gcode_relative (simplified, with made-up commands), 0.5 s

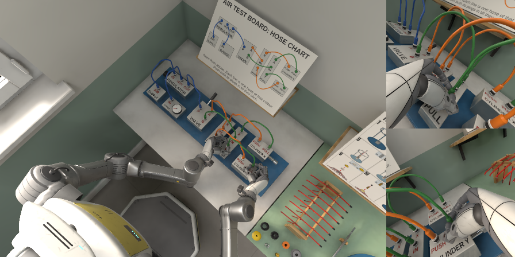R 608 -224 825, 54 66 -52, 75 -66 -5, 2, tips 18 38 121, 19 65 122, 7 48 68, -11 47 60. L 626 -85 789, 61 -61 -51, -68 -73 5, 2, tips 18 -38 121, 19 -65 123, 7 -49 67, -11 -46 60. Base. Camera 329 -218 2036, 20 24 -95, 61 -79 -7

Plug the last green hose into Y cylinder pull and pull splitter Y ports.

T1 G91 G1 X-41.0 Y-24.4 Z27.1 A0.0 B0.0 C0.0 S16.7
T1 M100 (thumb) -1.8 -9.8 1.3
T1 M100 (index) -1.7 10.8 0.8
T1 M100 (middle) 0.0 -0.5 10.0
T1 M100 (ring) 0.0 -2.3 8.5
T2 G91 G1 X-44.4 Y19.7 Z25.3 A0.0 B0.0 C0.0 S16.8
T2 M100 (thumb) -1.8 10.8 1.3
T2 M100 (index) -1.6 -10.2 1.2
T2 M100 (middle) 0.0 1.5 10.2
T2 M100 (ring) 0.0 2.1 9.6
